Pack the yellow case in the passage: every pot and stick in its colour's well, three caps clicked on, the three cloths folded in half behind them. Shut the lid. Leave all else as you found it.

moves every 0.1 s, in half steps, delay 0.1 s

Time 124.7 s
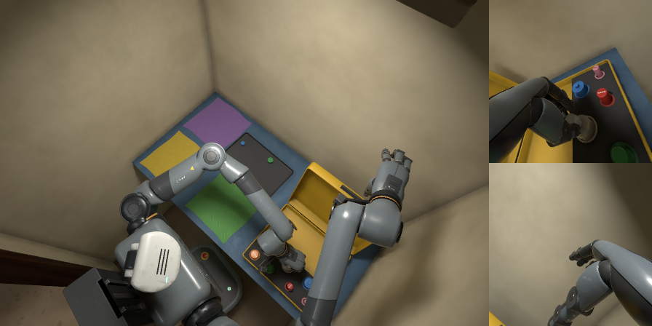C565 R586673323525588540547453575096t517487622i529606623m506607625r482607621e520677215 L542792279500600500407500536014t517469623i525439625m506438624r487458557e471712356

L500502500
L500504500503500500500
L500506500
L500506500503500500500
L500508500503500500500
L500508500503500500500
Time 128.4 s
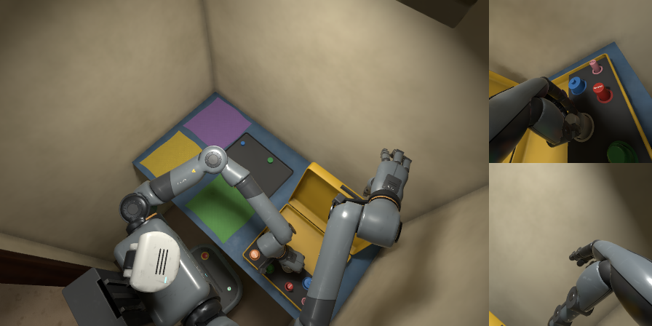C565 R586672323525588540547453575096t517487622i529606623m506607625r482607621e520677215 L542797279501600502407500536014t517470623i525440624m506439624r486457556e472714354

L499512502
L499508502
L499502502
L499498502
L498494499
L498492499
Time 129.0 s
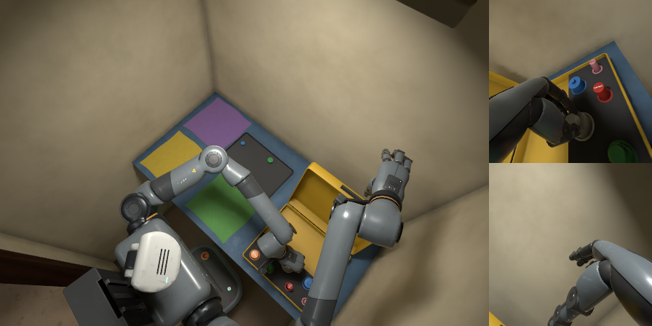C565 R587673323525588540547453575096t517487622i529606623m506607625r482607621e520677215 L542796279500600503407499536014t517470623i525439624m506438624r486457556e472713354

L500492500
L500494500
L500496500
hold
hold
L500498500
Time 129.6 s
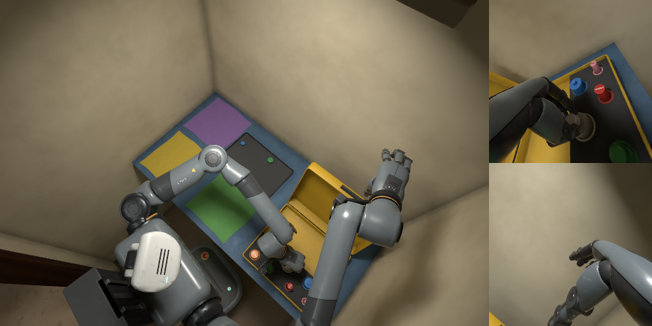C565 R586673323525588540547453575096t517487622i529606623m506607625r482607621e520677215 L542795279500600503407499536014t517470623i525439624m506438624r486457556e472713354

L500496500
L500492500
L500490500
L500490500
L500490500
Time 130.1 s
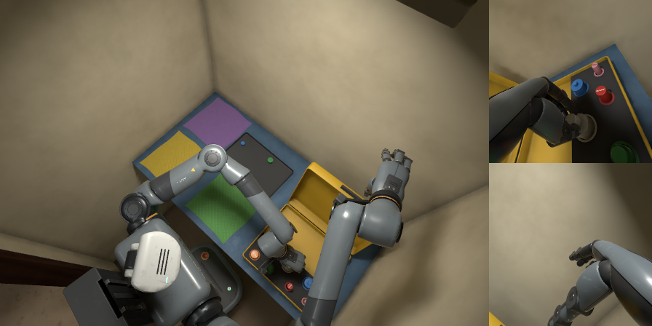C565 R586673323525588540547453575096t517487622i529606623m506607625r482607621e520677215 L542793279500600503407499536014t517470623i525439624m506438624r486457556e472712354

L499492502
L499494502
hold
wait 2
Lt504468487i499517494m500516493
L500502500503500500500t504468486i499517493
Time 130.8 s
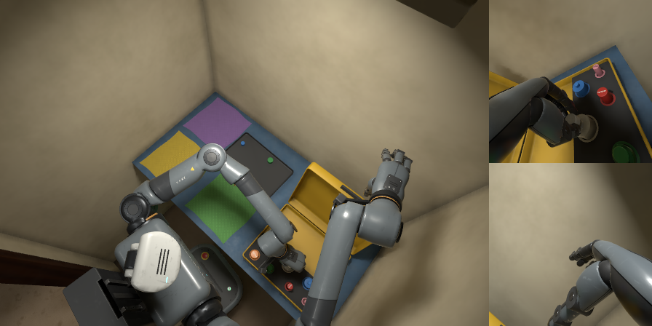C565 R586673323525588540547453575096t517487622i529606623m506607625r482607621e520677215 L542791279500600503407499536014t517470623i525439624m506438624r486457556e471711355

L501506498m500516492
L500508497503500500500t504468486
L498508499503500500500
L500508500503500500500
L500508500
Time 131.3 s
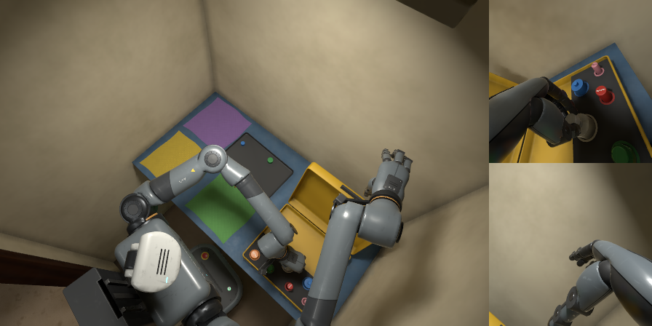C565 R586673323525588540547453575096t517487622i529606623m506607625r482607621e520677215 L542793279500600505407498536014t517470623i525439624m506438624r486457556e472711353

L498508499
L498508499
L498508499
L500508500
L500510500
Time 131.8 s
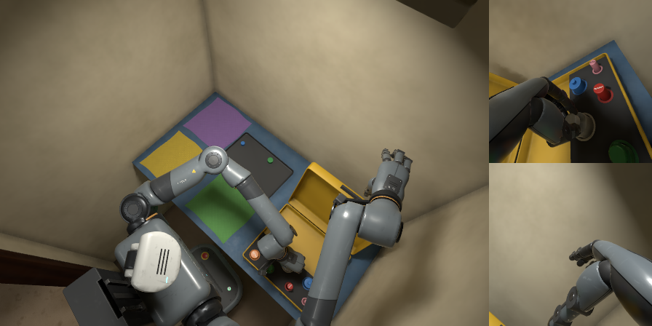C565 R586673323525588540547453575096t517487622i529606623m506607625r482607621e520677215 L542795279500600505407498536014t517470623i525439624m506438624r486457556e473712352

L500510500
L500508500
L499510502
L499514502
L499518502
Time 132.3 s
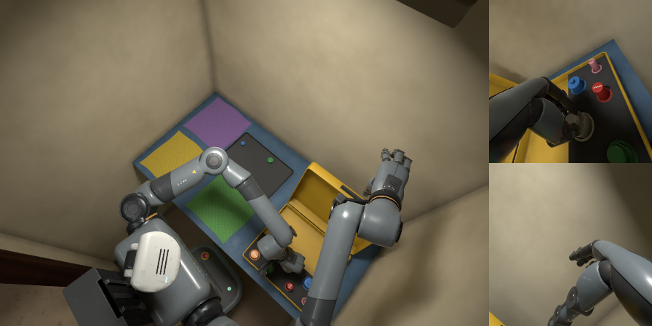C565 R586672323525588540547453575096t517487622i529606623m506607625r482607621e520677215 L542796279501600505407499536014t517470623i525440624m506439624r486457556e473713352

L499520502
L499522502
hold
hold
hold
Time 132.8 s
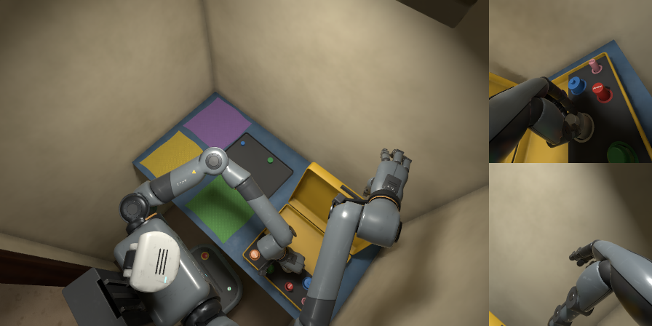C565 R586672323525588540547453575096t517487622i529606623m506607625r482607621e520677215 L542797278501600505406500535014t516470623i525441624m506439624r486457556e473713352

L497524503
L497526503
L496528502
R506502500 L496530502
L496532505
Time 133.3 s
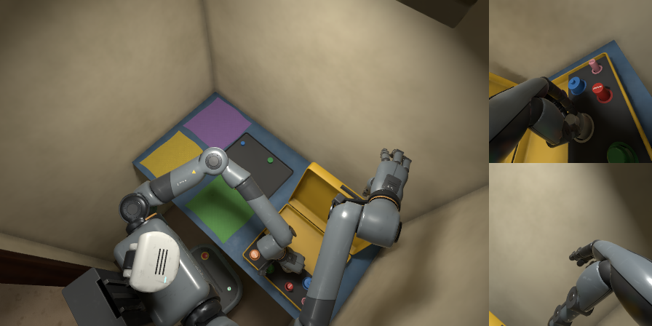C565 R586672323525588540547453575096t517487622i529606623m506607625r482607621e520677215 L542797278502600504406500535014t516471623i525441623m506439623r486457556e473713352

R506502500 L496534505
hold
hold
hold
hold
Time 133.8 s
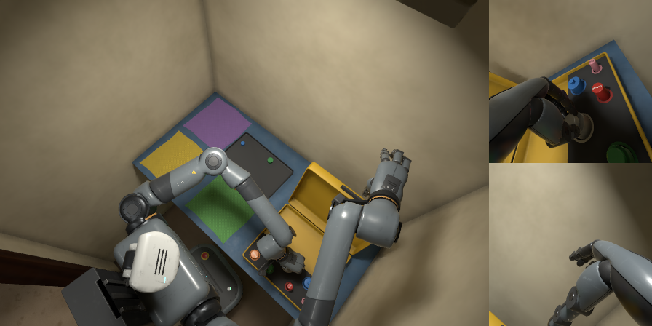C565 R586672323525588540547453575096t517487622i529606623m506607625r482607621e520677215 L542797278502600504406500535013t515471623i525442623m506439623r486457556e473714352

hold
hold
L497530503
L497528503
L497522503
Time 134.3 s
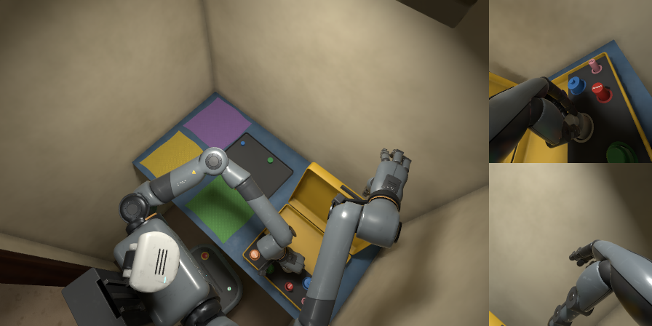C565 R586672323525588540547453575096t517487622i529606623m506607625r482607621e520677215 L542797278501600504406500535013t515471623i524443622m506439623r486457556e473714352

L497518503
L497512503
L497508503
L497502503
L497498503
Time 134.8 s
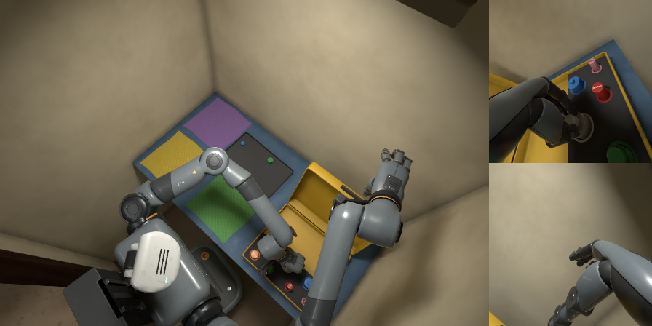C565 R586672323525588540547453575096t517487622i529606623m506607625r482607621e520677215 L542797278501600505407499536013t515470623i525442623m506439624r486457556e473713352

L499494502502500501500
L500490500t505470488i499514495m500514494
L500488500t504477492i499511496m500511495
L500492500
Lt503477492i499511496
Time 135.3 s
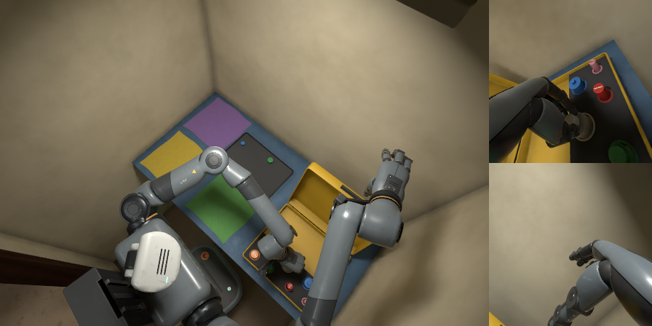C565 R586672323525588540547453575096t517487622i529606623m506607625r482607621e520677215 L542795279500600506407498536014t516470623i525441624m506438624r486457556e472712353

hold
L500500500
hold
hold
L500498500
L500496500
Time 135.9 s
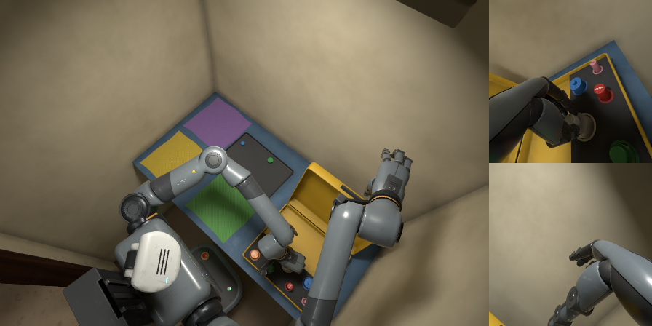C565 R586672323525588540547453575096t517487622i529606623m506607625r482607621e520677215 L542795279500600506407498536014t515470623i525441624m506438624r486457556e472712353

L498492499500500497500
L497490500501500496500
L497490500
L498494499500500497500
hold
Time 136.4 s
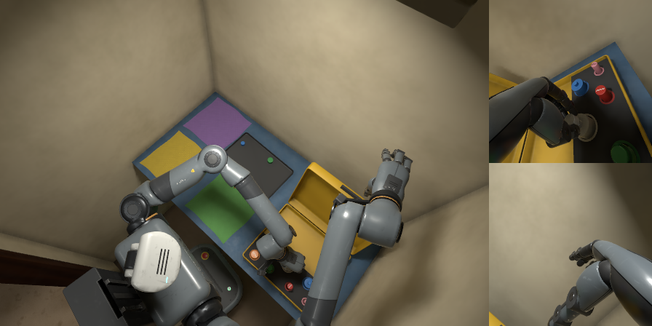C565 R586672323525588540547453575096t517487622i529606623m506607625r482607621e520677215 L542793279502600506407500536014t515470623i525441624m506438624r486457556e472710353

L500502500
L500504500
L500506500
L500506500
L500508500
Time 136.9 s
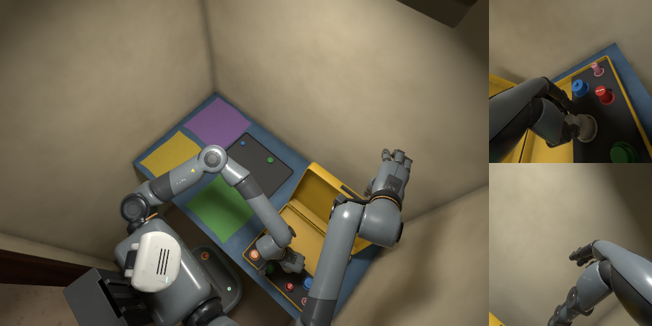C565 R586672323525588540547453575096t517487622i529606623m506607625r482607621e520677215 L542793279503600506407501536014t515470623i525441624m506438624r486457556e472710353

L499508502
L499508502
L500508500
L500508500
L500508500
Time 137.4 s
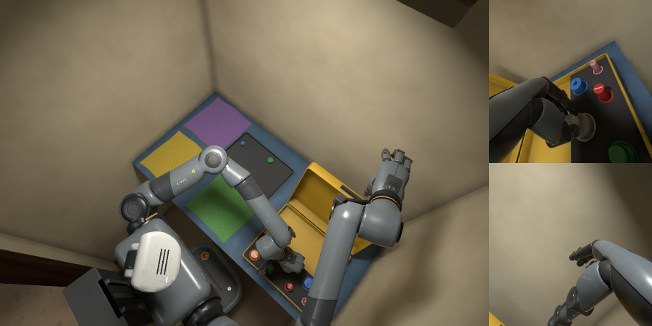C565 R586672323525588540547453575096t517487622i529606623m506607625r482607621e520677215 L542795279503600506407501536014t515470623i525441624m506438624r486457556e472712352

L500506500t502478493i499512496m500512495
L500506500
hold
hold
Lt504475491i499512495m500513494
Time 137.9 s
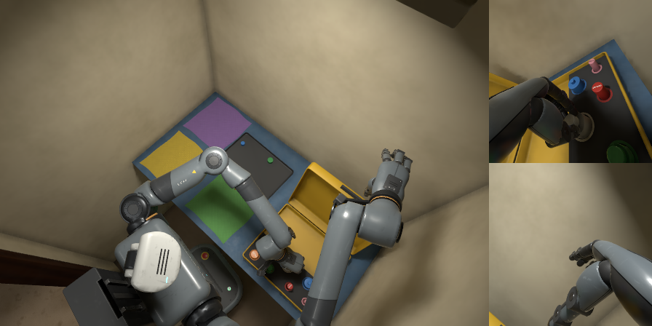C565 R586672323525588540547453575096t517487622i529606623m506607625r482607621e520677215 L542797279503600506407501536014t514471623i525442624m506438624r486457556e473712352

Lt504477493i499511496m500512495
hold
Lt503483495i499508497m500509496
Lt501494499i500503499m500503499
Lt500501500i500499500m500499500
Lt500501500i500499500m500499500
Lt500501500i500498500m500498500
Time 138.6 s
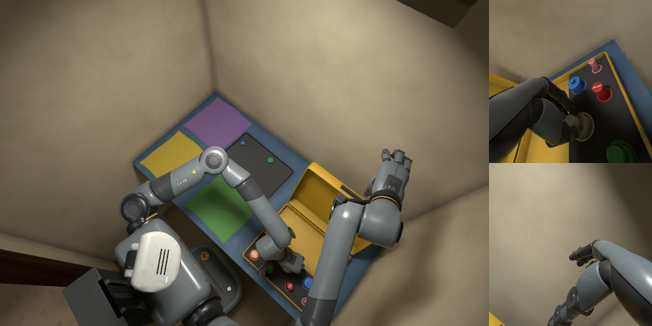C565 R586672323525588540547453575096t517487622i529606623m506607625r482607621e520677215 L542797279503600506407501536017t514473624i525441624m506437625r486457556e473712352

Lt500501500i500498500m500498500
Lt501505499i501492500m500494499r500501502
Lt502507500i501487501m500492500r500501505
Lt502505500i501486500r500501505
Lt502502500i501494500r500501505
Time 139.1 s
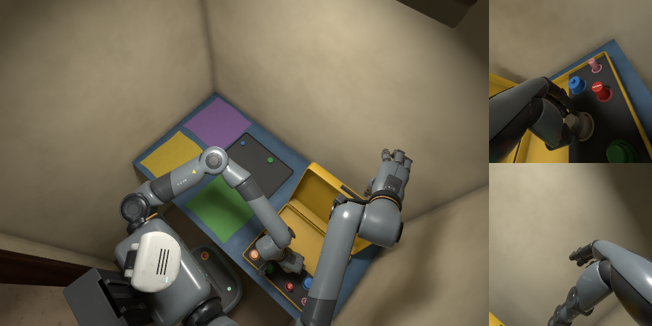C565 R586673323525588540547453575096t517487622i529606623m506607625r482607621e520677215 L542797279503600506407501536029t515477623i525433624m506431624r487458558e473712352

Lt501500500i500499500r500501505
Li500502500r500501505
hold
Li500501500
hold
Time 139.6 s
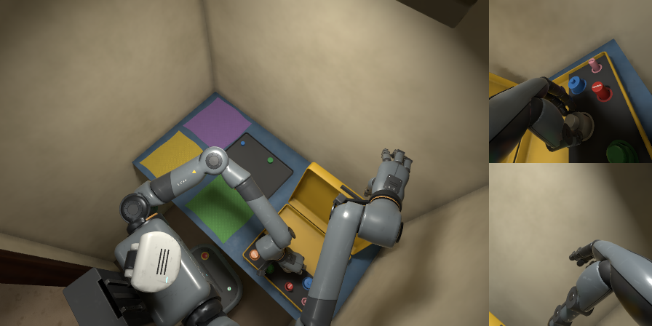C565 R586673323525588540547453575096t517487622i529606623m506607625r482607621e520677215 L542797279503600506407501536035t516479623i526428624m506428625r487459566e473712352

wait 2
L498496499
L500490500
L500480500
L499474502
L497470500
L500472500
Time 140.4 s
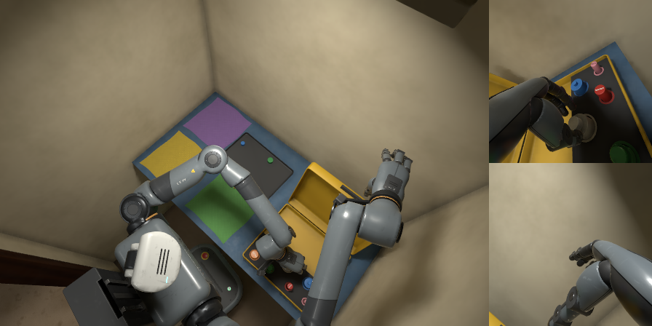C565 R586673323525588540547453575096t517487622i529606623m506607625r482607621e520677215 L542792279503600506407501536035t516479623i526428624m506428625r487459566e472710353

L500478500
L500486500
L500492500
hold
hold
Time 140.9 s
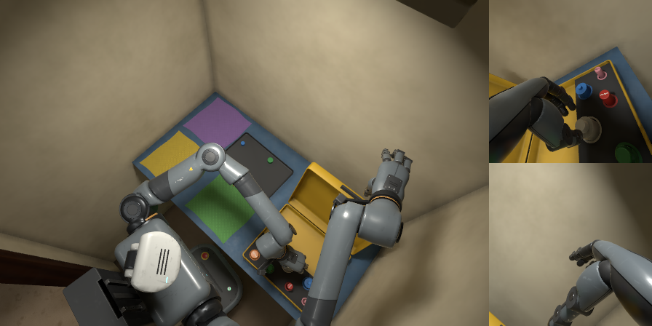C565 R586673323525588540547453575096t517487622i529606623m506607625r482607621e520677215 L542788279503600506407501536035t516479623i526428624m506428625r487459566e471708354

hold
L496500507500498500500t501501500i500498500m500498500
L491500516500496500500
L485498529500492500500
R499500502 L480498544500490500500
L474498557499486502500
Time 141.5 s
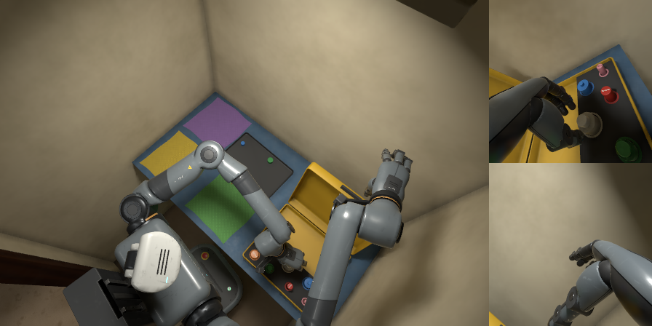C565 R586673323525588540547453575096t517487622i529606623m506607625r482607621e520677215 L540788283503600506405501532037t517480623i526426624m506426625r487459566e468706358

L469498569499482502500e459478541
L465498576500480500500
L463496579500480500500
L463496579499480502500
L464498580499480502500
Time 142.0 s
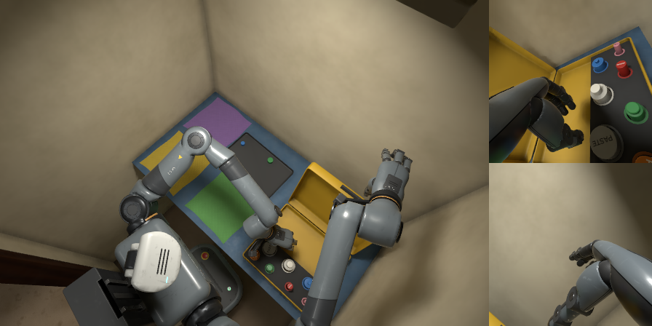C565 R586673323525588540547453575096t517487622i529606623m506607625r482607621e520677215 L532787300502600505402501517038t517480623i526426624m506426625r487459566e458702367

L466500582500480500500
L469500584500480500500
L474500584499480502500
L477504584499478502500
L481504585500480500500e450498520
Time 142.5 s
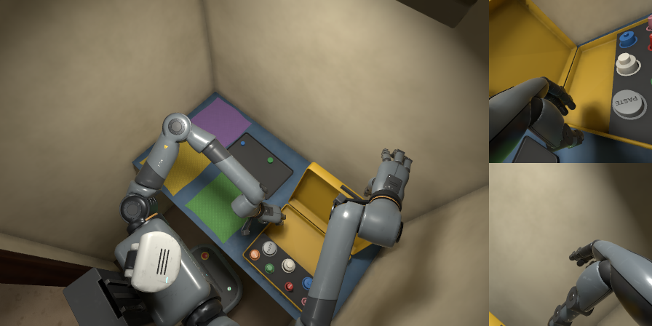C565 R586673323525588540547453575096t517487622i529606623m506607625r482607621e520677215 L522787325501600504400501496038t517480623i526426624m506426625r487459566e438701379

L486506586500478500500e452498519
L490506587499476502500e457502516
L494510588499476502500
L501510586500476500500
L504512586500476500500
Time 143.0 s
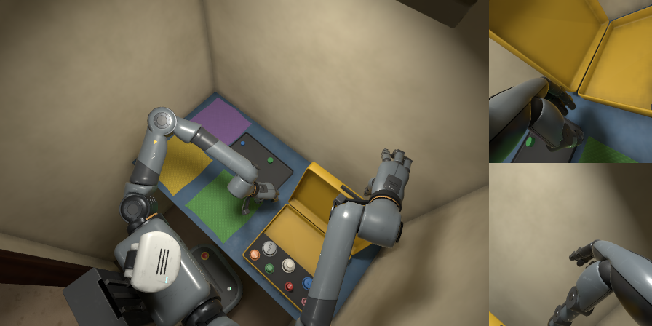C565 R586673323525588540547453575096t517487622i529606623m506607625r482607621e520677215 L519789348500600503403501475038t517480623i526426624m506426625r487459566e427702384

L508512587500476500500
L511514587498476499500
L515516585498476499500
L517516584500476500500
L517516584500476500500
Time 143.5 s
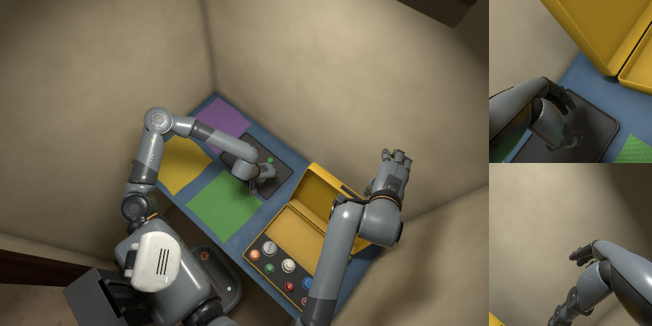C565 R586673323525588540547453575096t517487622i529606623m506607625r482607621e520677215 L522792369500600501410501456038t517480623i526426624m506426625r487459566e424705385

L517516584500476500500
L517516581498478499500
L515514577498478499500e514510499
L513512564500482500500
L512508550501486498500
